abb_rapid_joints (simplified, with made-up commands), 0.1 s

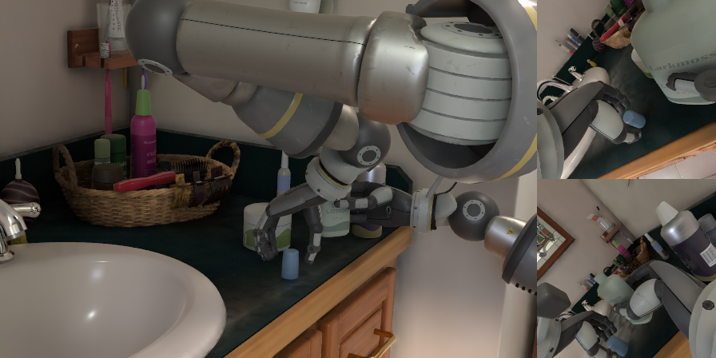R joints 11 11 -26 120 -139 25 -121, 514 61 952, 16 99 -1, 99 -16 0, 23, tips 13 19 105, 17 55 106, 4 55 105, -10 54 102, -22 52 92. L joints 114 38 -125 134 47 -91 140, 483 154 893, 0 0 -100, -81 -59 0, 43, tips 12 -12 104, 18 -67 106, 3 -67 106, -11 -68 103, -23 -69 92. Torso joints 215. Camera -510 802 1318, 82 -50 -26, -51 -86 4
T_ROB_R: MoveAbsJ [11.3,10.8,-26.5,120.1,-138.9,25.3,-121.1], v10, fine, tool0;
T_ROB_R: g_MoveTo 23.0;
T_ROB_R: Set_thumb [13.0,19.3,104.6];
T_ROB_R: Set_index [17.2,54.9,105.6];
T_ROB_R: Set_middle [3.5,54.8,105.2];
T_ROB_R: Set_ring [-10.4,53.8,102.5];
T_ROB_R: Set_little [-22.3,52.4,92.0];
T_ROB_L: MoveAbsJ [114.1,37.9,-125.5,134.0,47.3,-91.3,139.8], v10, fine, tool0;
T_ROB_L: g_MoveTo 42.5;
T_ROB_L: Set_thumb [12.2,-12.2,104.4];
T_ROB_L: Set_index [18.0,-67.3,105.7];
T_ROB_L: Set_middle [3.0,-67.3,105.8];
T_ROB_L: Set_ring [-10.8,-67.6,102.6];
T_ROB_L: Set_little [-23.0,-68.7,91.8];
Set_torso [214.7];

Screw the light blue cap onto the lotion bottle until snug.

T_ROB_R: MoveAbsJ [11.2,10.9,-26.5,120.0,-138.8,25.1,-121.1], v20, fine, tool0;
T_ROB_R: g_MoveTo 8.2;
T_ROB_R: Set_thumb [11.6,45.8,95.7];
T_ROB_R: Set_index [16.8,40.9,100.4];
T_ROB_R: Set_middle [3.8,48.5,102.9];
T_ROB_R: Set_ring [-9.4,48.8,100.5];
T_ROB_R: Set_little [-22.3,51.4,91.0];
T_ROB_L: MoveAbsJ [111.2,38.3,-124.5,133.2,45.3,-92.1,139.4], v150, fine, tool0;
T_ROB_L: g_MoveTo 38.0;
T_ROB_L: Set_thumb [12.2,-15.2,104.4];
T_ROB_L: Set_index [18.0,-63.8,104.7];
T_ROB_L: Set_middle [3.0,-62.8,104.8];
T_ROB_L: Set_ring [-10.8,-64.1,102.6];
T_ROB_L: Set_little [-23.0,-65.7,91.8];
Set_torso [215.6];
